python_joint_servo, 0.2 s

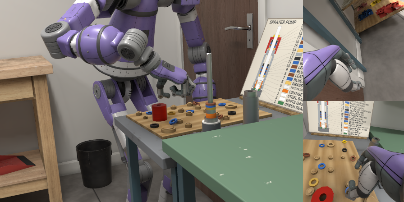R joints 61 56 -42 91 97 -62 -25, 484 -222 858, -25 26 -93, 71 71 1, 21, tips 17 22 107, 17 72 108, 7 44 74, -10 40 66. L joints 17 30 -59 47 -91 -26 151, 197 276 435, 0 0 -100, -100 1 0, 34, tips 15 -22 124, 21 -72 125, 4 -71 126, -12 -72 122. Torso joints 430. Base. Camera 1365 -990 1121, -78 59 -22, 62 78 -7
right.servo_j([1.073, 0.983, -0.733, 1.581, 1.699, -1.087, -0.432])
right.gripper.move(0.021)
right.move_thumb(0.017, 0.022, 0.107)
right.move_index(0.017, 0.072, 0.108)
right.move_middle(0.007, 0.044, 0.074)
right.move_ring(-0.010, 0.040, 0.066)
left.servo_j([0.303, 0.523, -1.037, 0.826, -1.588, -0.452, 2.642])
left.gripper.move(0.034)
left.move_thumb(0.015, -0.022, 0.124)
left.move_index(0.021, -0.072, 0.125)
left.move_middle(0.004, -0.071, 0.126)
left.move_ring(-0.012, -0.072, 0.122)
torso.move(0.430)
base.move(0.000, 0.000, 0.000)

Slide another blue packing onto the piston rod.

right.servo_j([1.052, 0.989, -0.767, 1.676, 1.723, -1.125, -0.509])
right.gripper.move(0.022)
left.servo_j([0.303, 0.524, -1.037, 0.827, -1.587, -0.452, 2.641])
left.move_thumb(0.015, -0.022, 0.125)
left.move_index(0.021, -0.071, 0.125)
left.move_middle(0.004, -0.072, 0.126)
left.move_ring(-0.012, -0.073, 0.122)
